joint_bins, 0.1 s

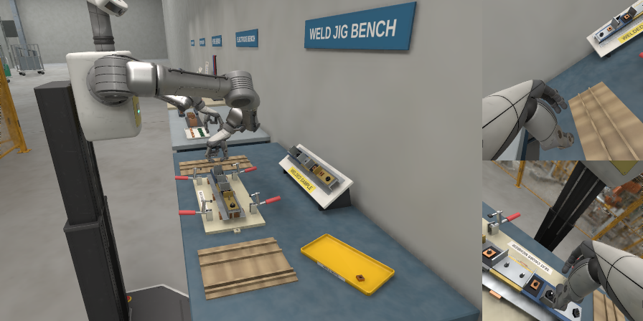R joints 85 10 -108 67 -44 72 55, 433 109 147, -1 0 -100, -100 1 1, 12, tips 16 31 122, 18 72 123, 6 47 80, -10 43 71. L joints -9 82 -20 123 34 -46 57, 493 501 186, 0 0 -100, -100 -8 0, 50, tips 13 -18 134, 26 -83 136, 7 -84 136, -11 -44 71. Torso joints 914. Base. Camera 198 -1177 649, 24 90 -36, 96 -27 -3

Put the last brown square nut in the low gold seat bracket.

128 128 128 128 128 128 128 30 128 128 128 128 128 128 128 128 128 128 128 128 128 128 128 128 128 128 128 122 128 128 128 128 128 128 128 128 128 128 128 128 128 128 107 131
